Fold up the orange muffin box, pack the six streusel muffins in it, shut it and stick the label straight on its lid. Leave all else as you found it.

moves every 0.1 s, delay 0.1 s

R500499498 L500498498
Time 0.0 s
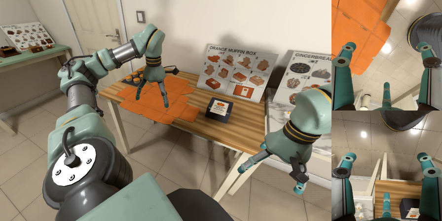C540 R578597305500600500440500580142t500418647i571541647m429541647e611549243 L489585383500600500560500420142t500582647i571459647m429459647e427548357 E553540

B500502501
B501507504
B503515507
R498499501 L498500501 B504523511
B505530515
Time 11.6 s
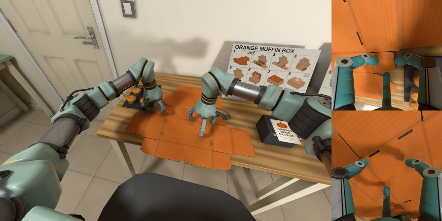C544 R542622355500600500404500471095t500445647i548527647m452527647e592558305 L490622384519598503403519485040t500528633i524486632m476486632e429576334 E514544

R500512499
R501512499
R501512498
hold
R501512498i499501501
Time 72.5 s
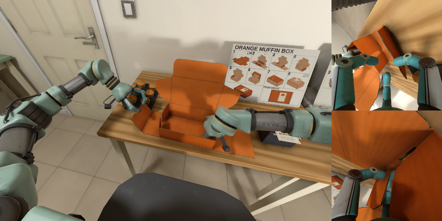C544 R554624353513584552403499525001t500489632i507505632m495504631e610557296 L471607369565573481429568521039t500526632i524486633m476486632e396573321 E514544

L503499499t500503503
L507497497499500497500t500503503
L512495496498500495500
L516496495498500494500
L518499494
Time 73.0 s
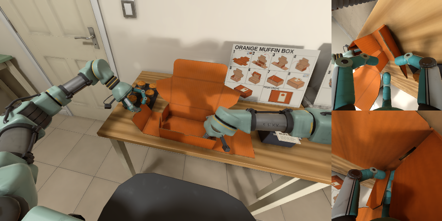C544 R554624353513584552403499525001t500489632i507505632m495504631e610557296 L472606369567572481431570520040t500528632i524486633m476486632e397573321 E514544

L517505494500500500500
L515511495501500504500t500504503
L511512496t500506504
L508509498501500503500
hold
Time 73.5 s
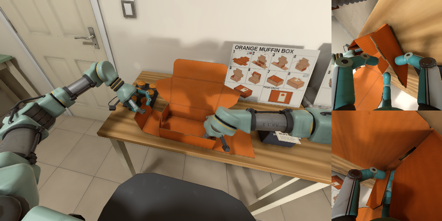C544 R554624353513584552403499525001t500489632i507505632m495504631e610557296 L477608368566573481430569520042t500530634i524486633m476486632e398575322 E514544

hold
Lt500499500
Lt500498499
hold
L502505499501500503500t500497498
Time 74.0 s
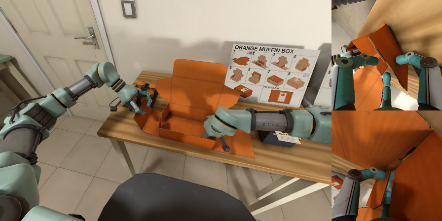C544 R554624353513584552403499525001t500489632i507505632m495504631e610557296 L477609368565573482430568520042t500531634i524486633m476486632e398575322 E514544

L502513499501500506500
L502519499502500509500t500497499
L503523499503500511500
L508528497504500515500
L513531496505500518500
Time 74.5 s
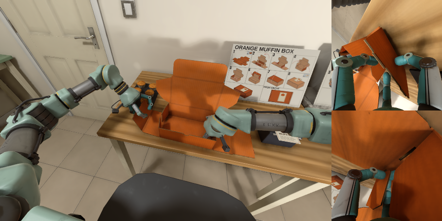C544 R554624353513584552403499525001t500489632i507505632m495504631e610557296 L477615367558579483424561522040t500528633i524486633m476486632e399575323 E514544

L513526496505500516500
hold
hold
L502501499
hold
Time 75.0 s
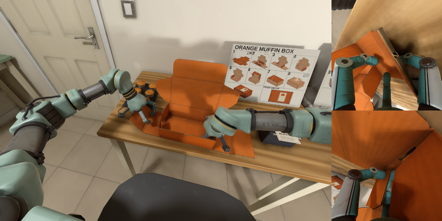C544 R554624353513584552403499525001t500489632i507505632m495504631e609557296 L480623367545588488415547525040t500528633i524486633m476486632e403576325 E514544

Lt500500499
L502499499t500503499i503499500m497498500
L504491499499500499500t500508505i510495509m490494509
L505483498499500497500t500514510i511494511m490494511
L507476498498500496500t500513508m492495508
L506474498499500496500t500509504i503498503m497498503
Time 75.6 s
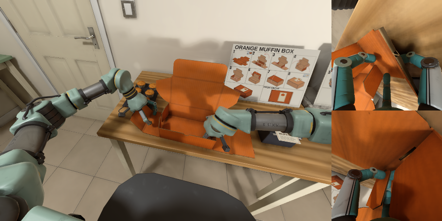C544 R554624353513584552403499525001t500489632i507505632m495504631e609557296 L481620366547588487416548524062t500539640i534480642m466481642e403575325 E514544

L507473498499500496500t500500499
L507474498499500497500t500500499
L509474497t500495496
L511473496t500495497
L514472496t500494498
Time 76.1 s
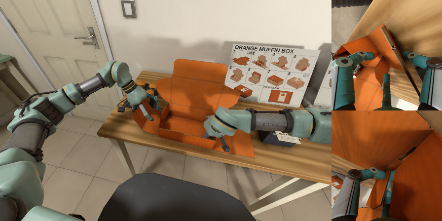C544 R554624353513584552403499525001t500489632i507505632m495504631e610557296 L484611366550585486418552523067t500543640i535480643m465480643e404571327 E514544

L515473495t500495500
L518475495t500495501
L522477493501500501500t500496501
L525479493501500502500t500497501
L527480492501500503500t500498501
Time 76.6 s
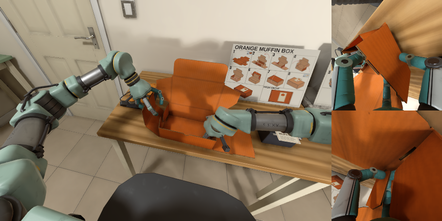C544 R554624353513584552403499525001t500489632i507505632m495504631e610557296 L490601364550585486418552524064t500538640i535480643m465480643e408567330 E514544

L528484492501500504500t500498501
L530487491501500504500t500499501
L532491490501500505500t500499501
L533493490501500505500
L536499489502500507500
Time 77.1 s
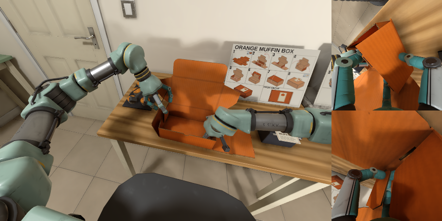C544 R554624353513584552403499525001t500489632i507505632m495504631e609557296 L501596361546588487415547524064t500538642i535480643m465480643e417564335 E514544

L538507489503500509500t500499500
L535514490503500510500t500499500
L527517492503500509500t500501500
L513508497500501502500t500498501
L499495503498501494500
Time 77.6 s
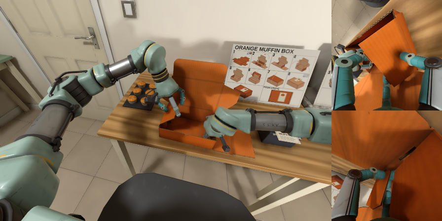C544 R554624353513584553403499525001t500489632i507505631m495504631e610557296 L512597358534594491410535526068t500543642i535478643m464478643e430560339 E514544

L479482510495501486500i500502500m500502500
L461472516495500482500t500494501m500502500
L444473520495500483500t500495500i500501500
L432480521497500487500
L427491521498500492500t500499500m500499500
